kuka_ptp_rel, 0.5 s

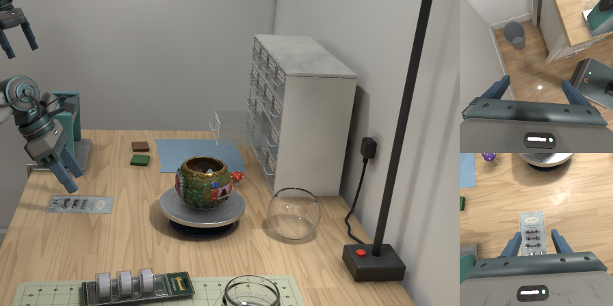R joints -19 5 122 -18 -84 50, 386 -339 69, 34 -37 -87, -75 -67 0, 62. L joints 36 14 72 37 -99 113, 704 288 177, 17 -40 -90, -93 -37 -1, 110. Torso joints 840. Camera -300 -1219 614, 75 53 -39, 60 -80 7

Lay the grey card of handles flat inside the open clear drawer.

R: PTP_REL {A1 0.22, A2 -2.74, A3 -5.55, A4 -2.47, A5 5.47, A6 0.50}
